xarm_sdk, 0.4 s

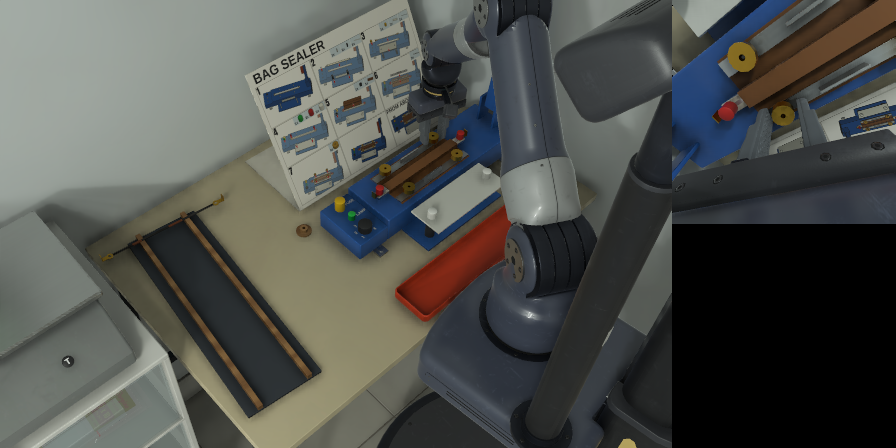R 475 -283 86, 0 0 -100, 35 94 0, 31. Base. Camera -176 714 1185, 44 -47 -76, -73 -68 0
arm.set_servo_cartesian([474.9, -282.6, 85.6, 180.0, -0.3, 159.6])
arm.set_gripper_position(240)
base.move(0.0, 0.0, 0.0)

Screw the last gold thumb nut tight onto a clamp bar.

arm.set_servo_cartesian([475.2, -283.1, 86.5, 180.3, 0.1, 171.9])
arm.set_gripper_position(299)
